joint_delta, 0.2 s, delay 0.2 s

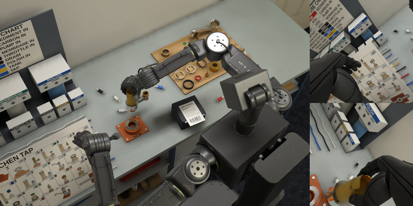R joints 103 2 -102 85 69 -69 71, 542 114 198, -1 -7 -100, 96 29 -3, 34, tips 13 16 104, 18 62 105, 4 63 106, -10 56 103, -23 58 92. L joints -66 80 93 125 86 -81 25, 395 410 301, 0 0 -100, -100 0 0, 81, tips 13 10 103, 18 -89 104, 3 -90 105, -11 -90 102, -24 -88 86. Torso joints 702. Base. Camera -259 667 1597, 42 -36 -83, -65 -76 1

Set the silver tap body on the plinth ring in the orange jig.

R465434513514456448573485t503537485i499478493m501486495r501498499l500500500 L500501501501500499502500 B500500500
